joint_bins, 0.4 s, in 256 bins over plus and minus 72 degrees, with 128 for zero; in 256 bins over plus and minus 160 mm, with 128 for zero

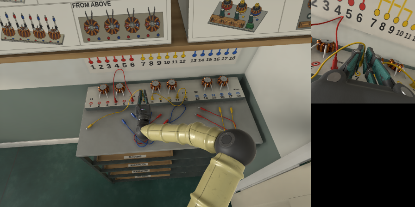R joints 108 25 44 108 -15 67 134, 894 -15 98, 97 26 0, 26 -97 2, 11. Torso joints 588. Base. Camera 302 -233 965, 53 13 -84, 20 -98 -3

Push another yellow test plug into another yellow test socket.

128 128 128 128 128 128 128 16 128 128 128 128
